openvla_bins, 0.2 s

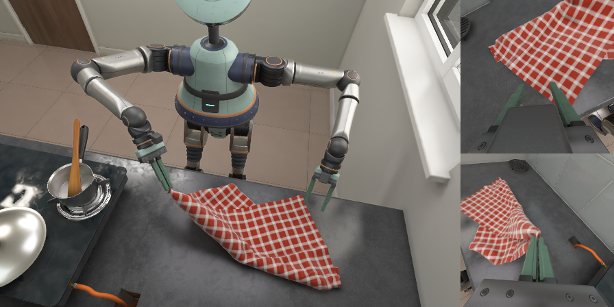R -193 101 862, 38 90 20, -75 43 -51, 2. L 315 188 1036, -27 92 28, -84 -37 41, 54. Camera 1014, 3 -60 -80

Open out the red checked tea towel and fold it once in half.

128 128 128 128 128 128 0 118 114 155 140 123 127 172
